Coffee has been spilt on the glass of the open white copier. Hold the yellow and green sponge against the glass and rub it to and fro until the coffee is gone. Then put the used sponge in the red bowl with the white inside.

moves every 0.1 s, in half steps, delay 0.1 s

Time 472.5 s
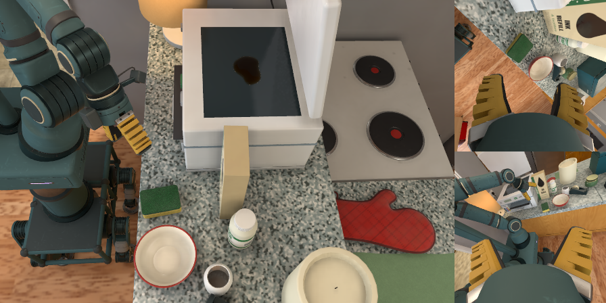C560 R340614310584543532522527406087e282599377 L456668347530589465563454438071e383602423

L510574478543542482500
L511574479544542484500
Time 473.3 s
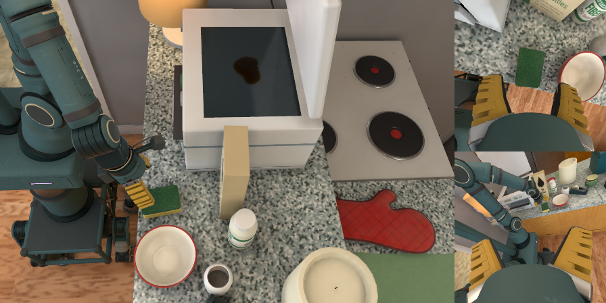C560 R340615310584543532522527406087e282599377 L461698338534594494520486403071e409593392

L500500500
hold
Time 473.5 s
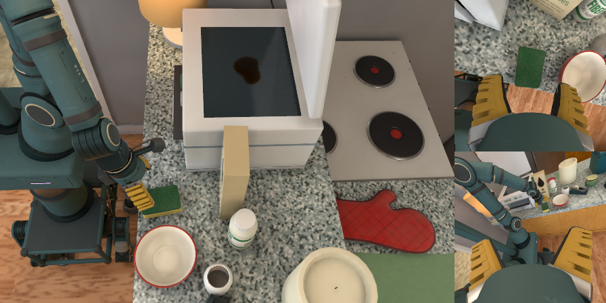C560 R340614310584543532522527406087e282599377 L461698337534594494520486403071e411593391

hold
hold
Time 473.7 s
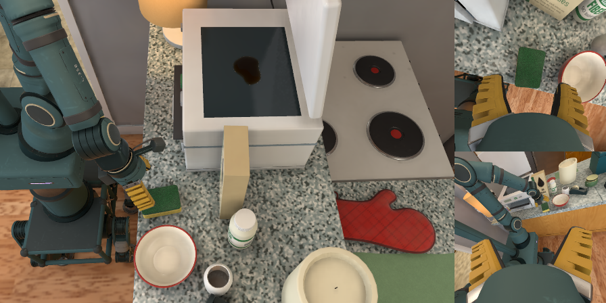C560 R340614310584543532522527406087e282599376 L461698337534594494520486403071e411593391

L507516499
L514536498
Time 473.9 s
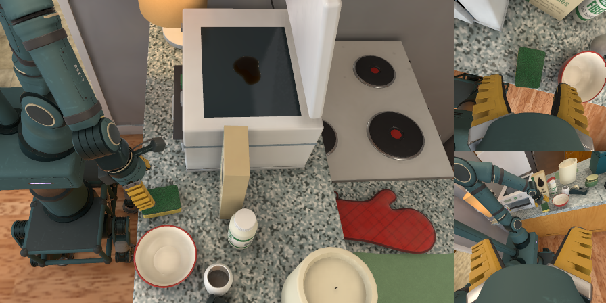C560 R340615310584543532522527406087e282599376 L461698337534594494520486403071e411593391

L523560497
L528568495
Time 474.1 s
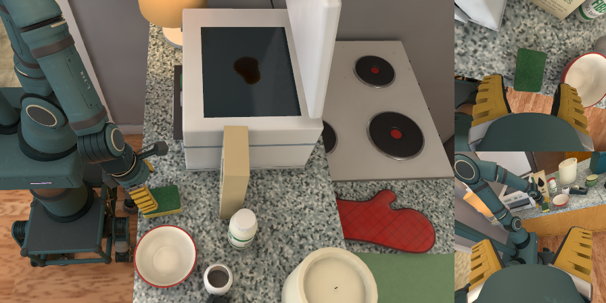C560 R340614310584543532522527406087e282599376 L463703337534594494520486403071e414594388

L523560497
L517546496
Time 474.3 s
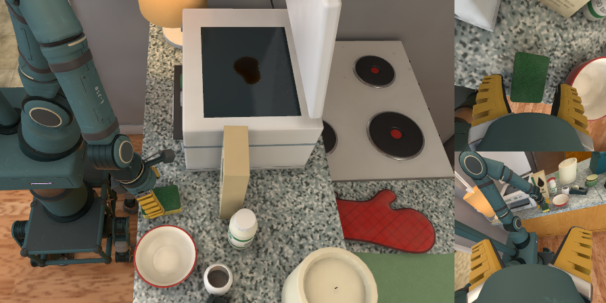C560 R340615310584543532522527406087e282599377 L466710337534594494521486403071e423595384

L512534499
L510528498
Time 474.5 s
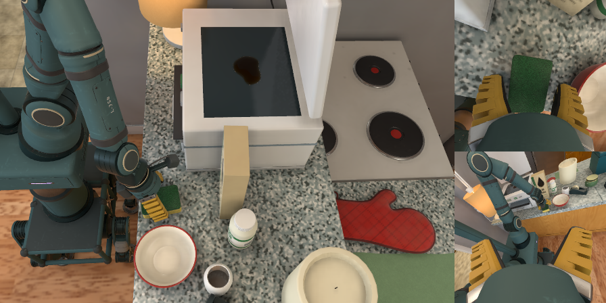C560 R340614310584543532522527406087e282599377 L467715336534594494521486403071e431598382

L507516499
hold
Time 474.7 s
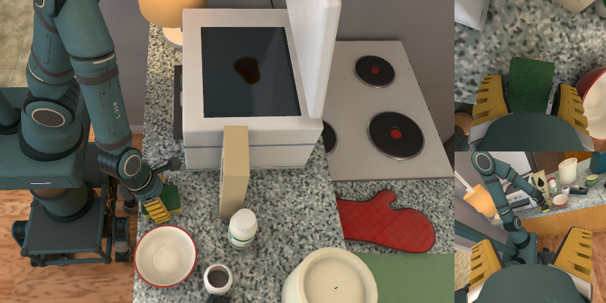C560 R340615310584543532522527406087e282599376 L468718336534594494521486403071e437600382

hold
L497500501500500500462
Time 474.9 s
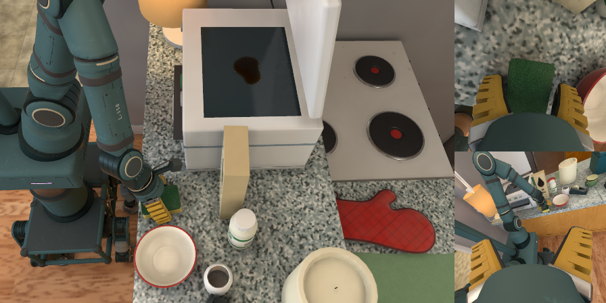C560 R340614310584543532522527406087e282599376 L469718336534594494521486403071e438600382

hold
hold
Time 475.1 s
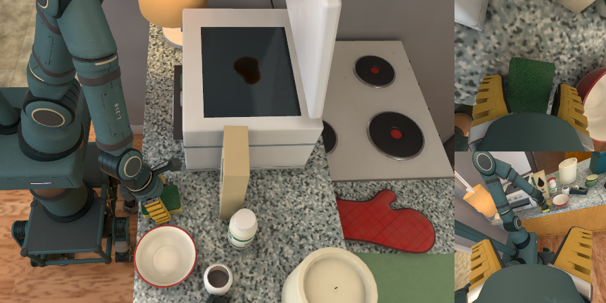C560 R340615310584543532522527406087e282599376 L468718336534594494521486403071e438600382

hold
hold
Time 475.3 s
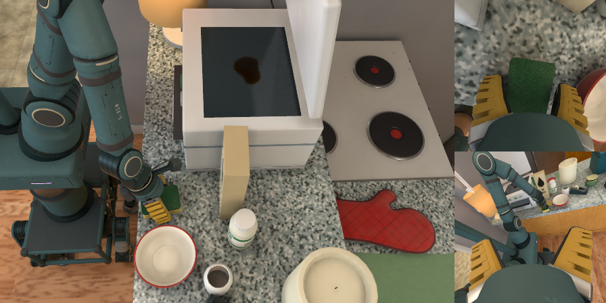C560 R340615310584543532522527406087e282599376 L468718336534594494521486403067e438600382

hold
hold
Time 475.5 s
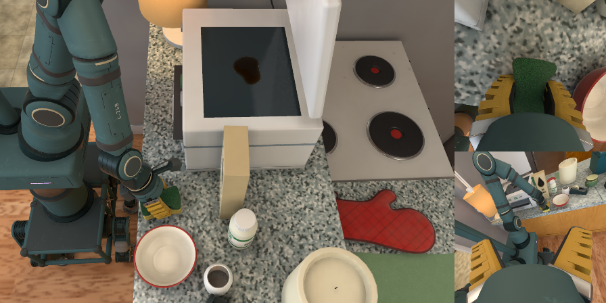C560 R340614310584543532522527406087e282599376 L468718336534594494520486403040e438600382

hold
hold
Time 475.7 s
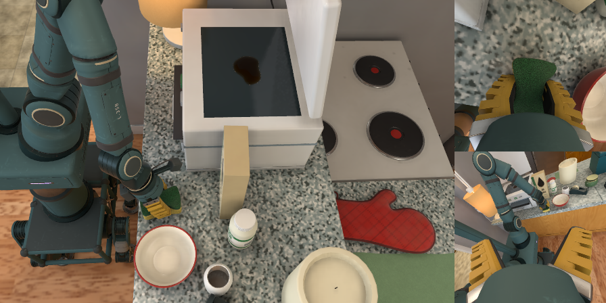C560 R340615310584543532522527406087e282599376 L468718336534594494520486403039e438600382

L500502500500500500493
L500502500500500500504
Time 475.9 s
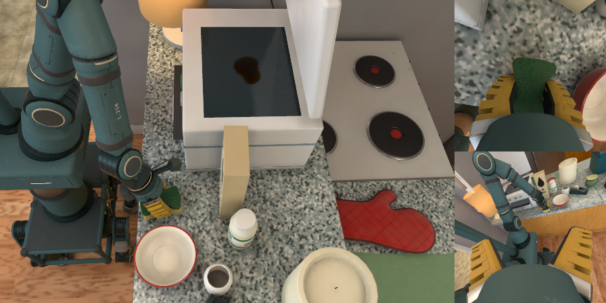C560 R340615310584543532522527406087e282599376 L468718336534594494520486403039e438600382

hold
hold
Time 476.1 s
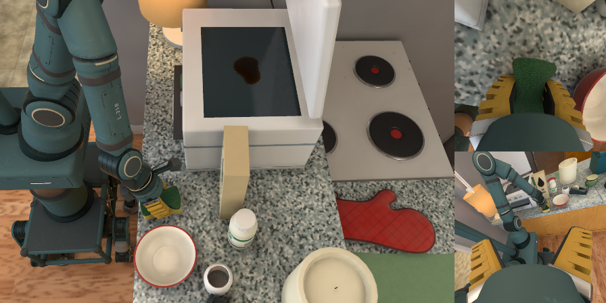C560 R340615310584543532522527406087e282599376 L468718336534594494521486403039e438600382

hold
hold
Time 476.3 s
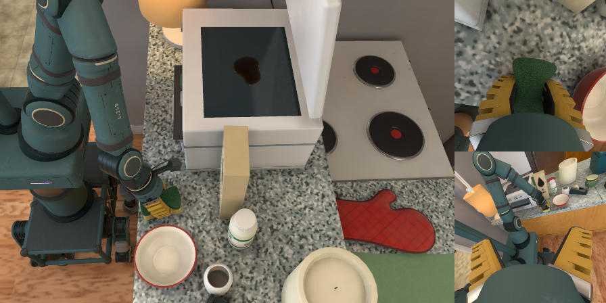C560 R340615310584543532522527406087e282599376 L468718336534594494521486403037e438600382

hold
L495480498
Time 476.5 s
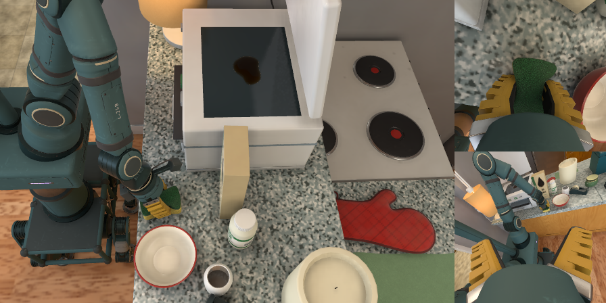C560 R340615310584543532522527406087e282599376 L468718336534594494521486403037e438600382

L486458496
L479434497e402468514
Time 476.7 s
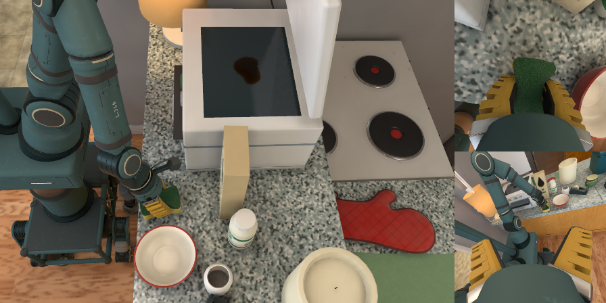C560 R341615310584543532522527406087e282599376 L468715336534594494521486403038e436599382

L475420502e396472533
L475406507500500500500e395480554
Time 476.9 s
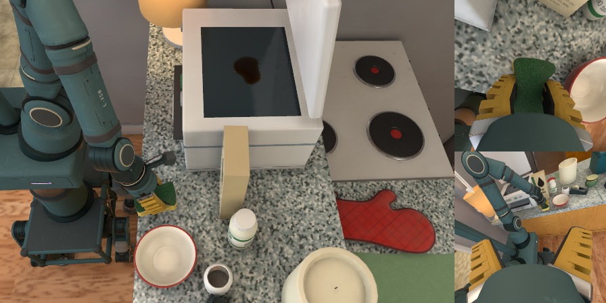C560 R340615310584543532523527406087e282599376 L465708336535594494520486403038e426596383

L475400511e403490571
L479392519502498501500
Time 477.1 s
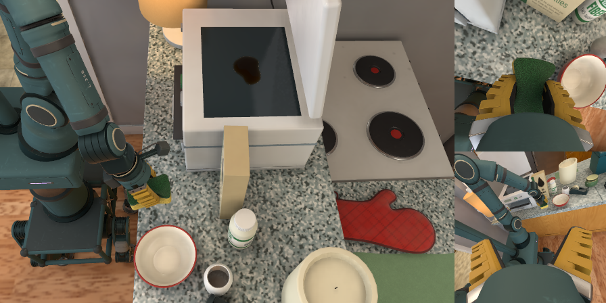C560 R340614310584543532523527406087e282599376 L463697337535593493520486403038e414593389

L486392527502496501500
L498394534503494499500
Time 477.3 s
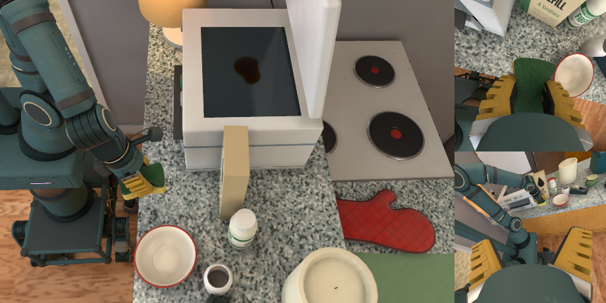C560 R340615310584543533523527406087e282599376 L460686339535594494521486403038e405593397

L511400540503494499500
L527404549504494500500
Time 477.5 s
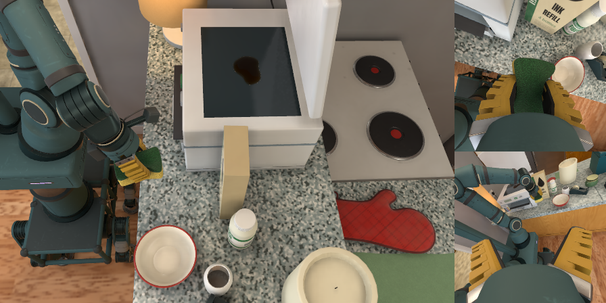C560 R340614310584543532523527406087e282599376 L460675343535593495523486404038e397595405

L540412557504494500500
L555428564503494499500
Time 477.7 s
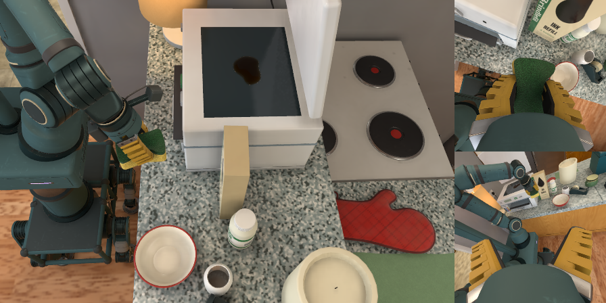C560 R340615310584543532523527406087e282599376 L463665348535594496525487404038e393596410

L570444566503494499500e494500499
L579462568503494499500
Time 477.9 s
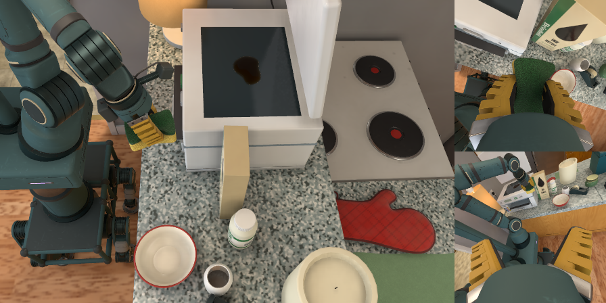C560 R340614310584543532523527406087e282599376 L469658355535593497526487404038e391597413

L585478566503494497500
L593490567503494497500
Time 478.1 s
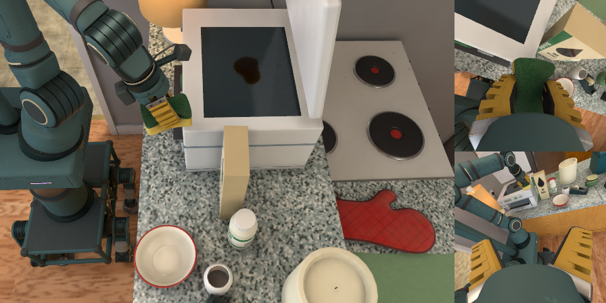C560 R340615310584543532522527406087e282599376 L478654362535594498528487405038e392597412

L594502565503494497500
L595512562503494499500
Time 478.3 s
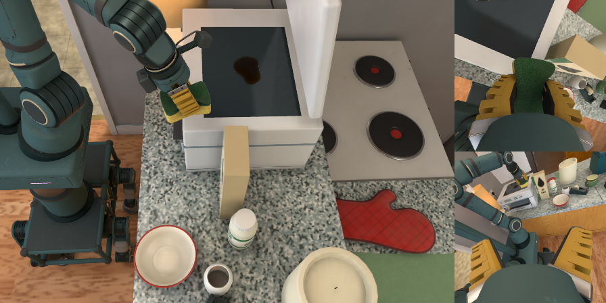C560 R340614310584543532522527406087e282599376 L488653369536593500530488405038e396596411

L592520558503494499500
L595530557503494497500
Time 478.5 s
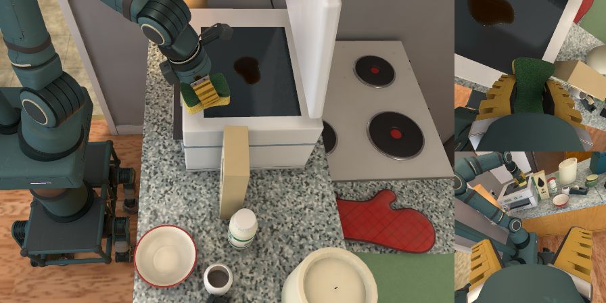C560 R340614310584543532522527406087e282599376 L497655375536593501532489406038e402595409

L590538555503494497500
L581540549
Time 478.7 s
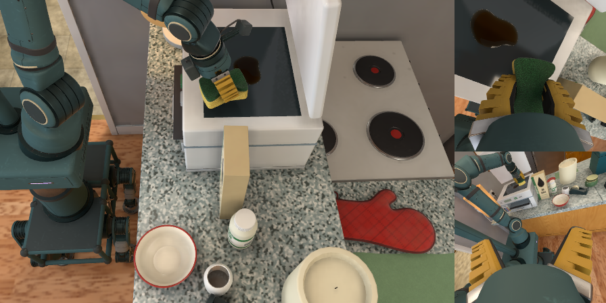C560 R340614310584543532522527406087e282599376 L507658381536593503534489406038e409595406

L568540539501498498500
L551536529
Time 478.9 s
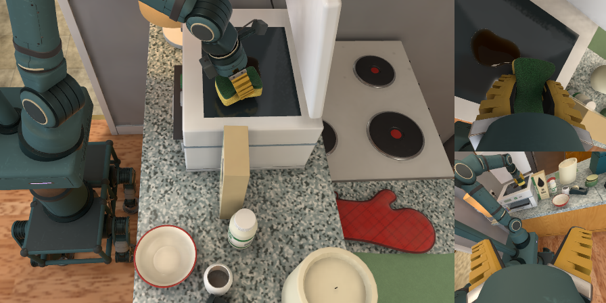C560 R340614310584543532522527406087e282599377 L515662386536593503535490407038e416595404

L531528518
L513518510
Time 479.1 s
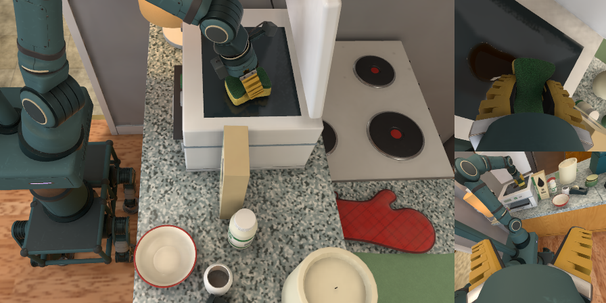C560 R340614310584543532522527406087e282599376 L520666389537593503535490407038e422596402

hold
hold
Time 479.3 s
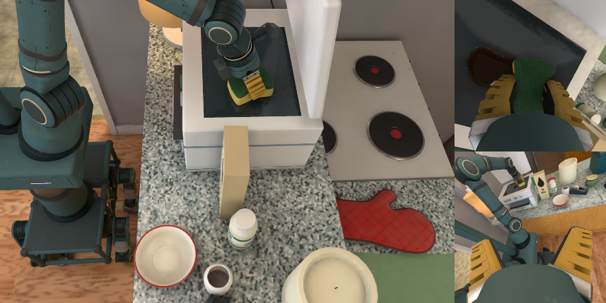C560 R340615310584543532522527406087e282599376 L521667389537593503535489407038e423596401

hold
hold
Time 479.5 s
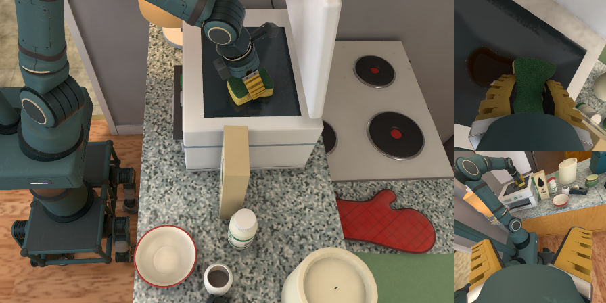C560 R340615310584543532522527406087e282599376 L521667389537593503535489407038e423596401

L500502511
L499502528
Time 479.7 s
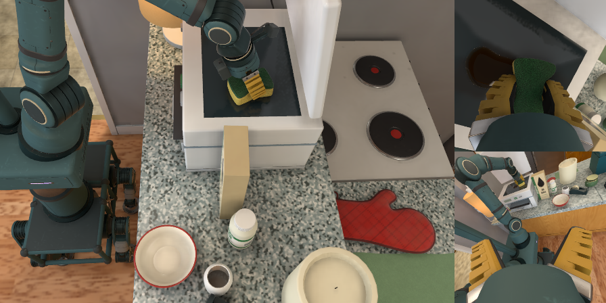C560 R340615310584543532522527406087e282599376 L521667390537593503535490407038e423596401

L498504558
L496504583
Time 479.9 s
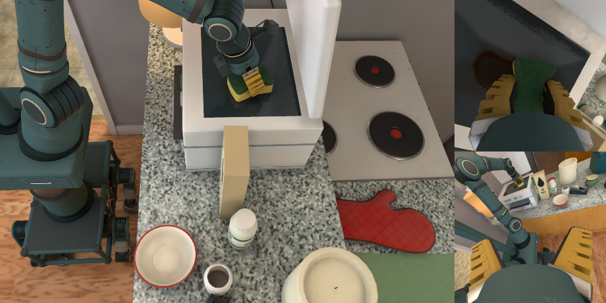C560 R340615310584543532522527406087e282599376 L521667393537593503535490407038e423596401

L494502598
L492502602
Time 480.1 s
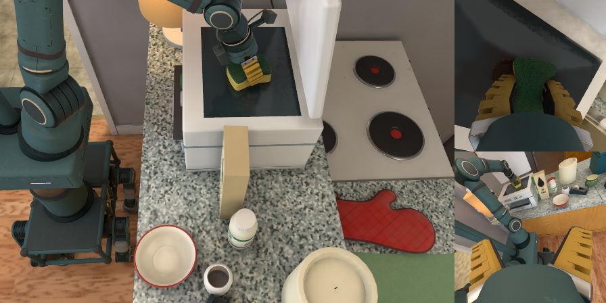C560 R340615310584543532522527406087e282599376 L520668403537593503535489407037e422596403

L494502587
L495502561
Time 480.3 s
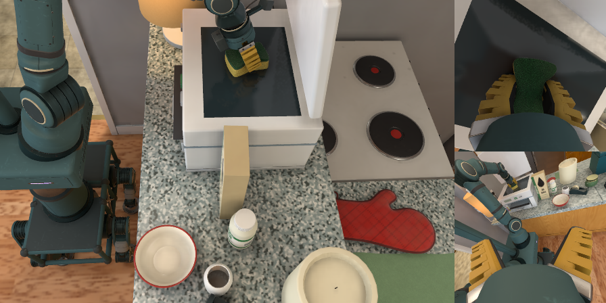C560 R340615310584543532522527406087e282599376 L519668413537593503535489407037e421596405

L497502521
L499504482
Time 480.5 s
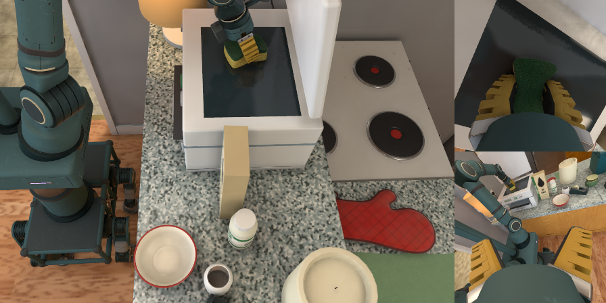C560 R340614310584543532522527406087e282599376 L519668418537593503535489407037e421597406

L500504445
L503502414
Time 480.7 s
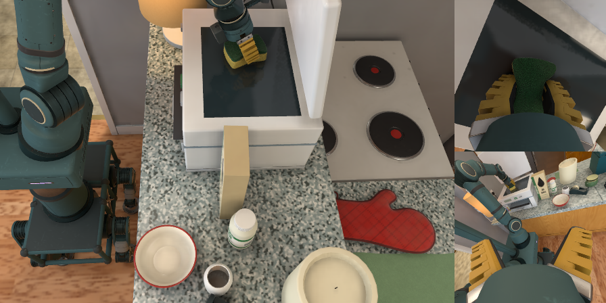C560 R340614310584543532522527406087e282599376 L519668416537593504535490407037e421596406

L503502399
L503504394
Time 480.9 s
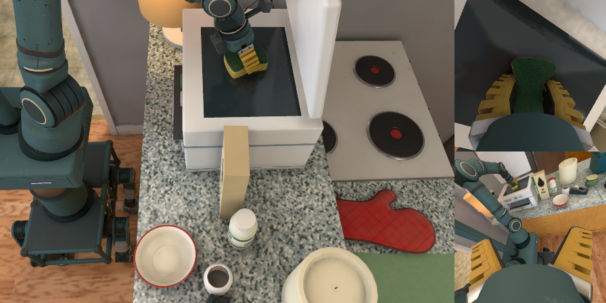C560 R340614310584543532522527406087e282599376 L519668406537593504535490407037e421596405

L502504411
L502504435
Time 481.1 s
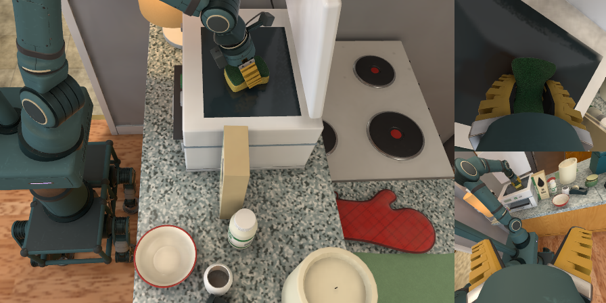C560 R340615310584543532522527406087e282599377 L519668396537593504535490407037e421596403

L499502473
L496502509
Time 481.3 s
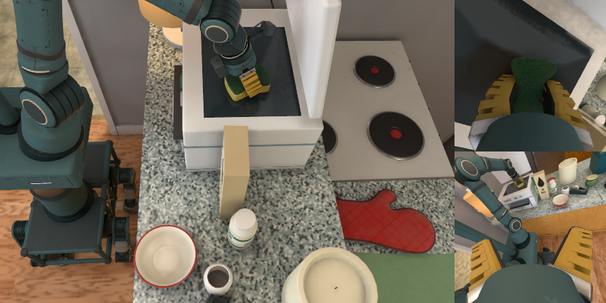C560 R340615310584543532522527406087e282599377 L519668391537593504535490407037e422596401

L495502550
L493504580
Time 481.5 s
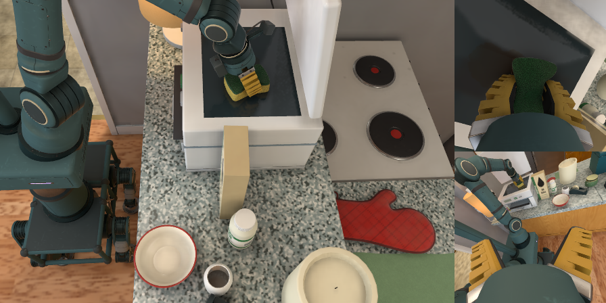C560 R340615310584543532522527406087e282599376 L519668393537593503535490407037e421596402

L491504599
L493502600
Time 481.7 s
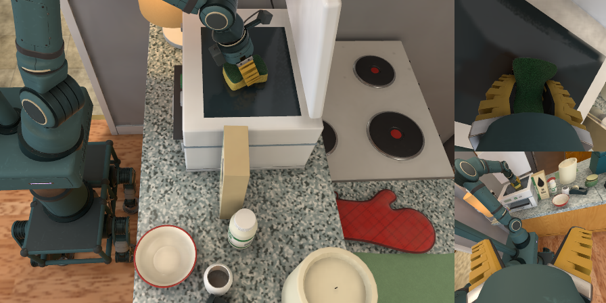C560 R340615310584543532522527406087e282599376 L518668402537593503535489407037e420596403

L493502586500500500504
L495504561
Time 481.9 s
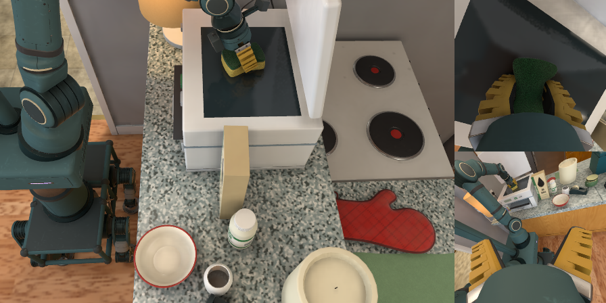C560 R340615310584543532522527406087e282599376 L517668413537593503535489407037e419596405

L497502523
L500502485
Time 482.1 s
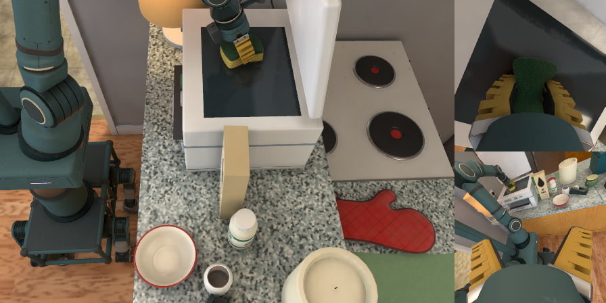C560 R340615310584543532523527406087e282599376 L517668418537593502535489407036e419596407

L500504445502498501506
L503504414
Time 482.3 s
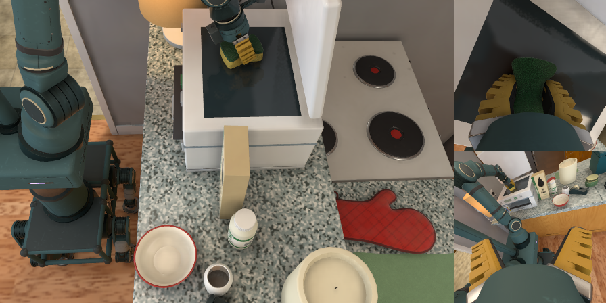C560 R340614310584543532522527406087e282599376 L517668416537593503535489407036e419596407

L504502397
L505504395
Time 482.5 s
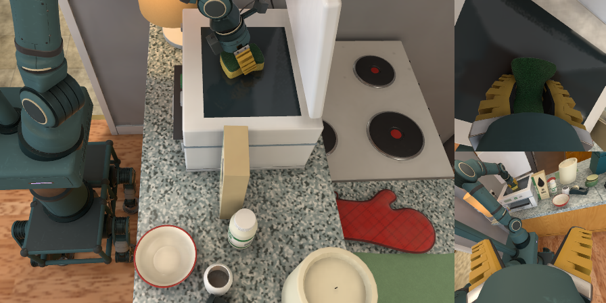C560 R340614310584543532522527406087e282599376 L517668406537593504536490407037e419596405

L506504413
L504504436
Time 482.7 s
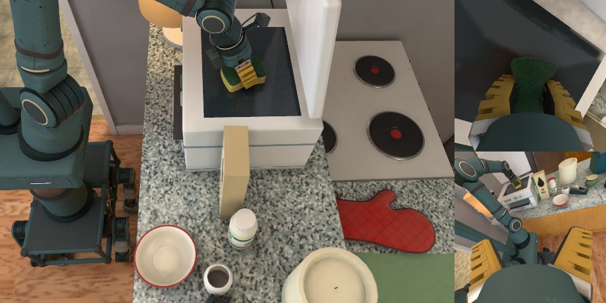C560 R340615310584543532522527406087e282599377 L517668396537593504536490407037e419596403

L502504461
hold
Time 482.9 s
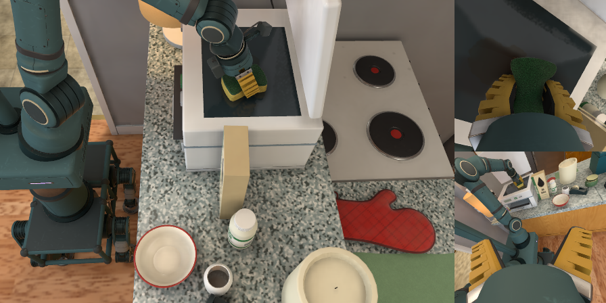C560 R340614310584543532522527406087e282599377 L517668391537593504536490407037e420596401

hold
hold
